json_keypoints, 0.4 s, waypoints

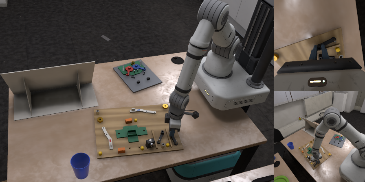R 409 246 32, -1 0 -100, 37 93 0, 14. Base. Camera 895 994 1076, -27 -69 -67, -95 30 6
{"arm": {"points": [410.3, 245.6, 151.9, 403.1, 229.9, 31.9, 415.7, 261.3, 31.8]}, "base": [0.0, 0.0, 0.000]}

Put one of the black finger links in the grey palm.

{"arm": {"points": [410.8, 222.9, 196.2, 406.5, 213.5, 76.2, 413.3, 232.4, 76.2]}, "base": [0.1, 0.0, 0.000]}
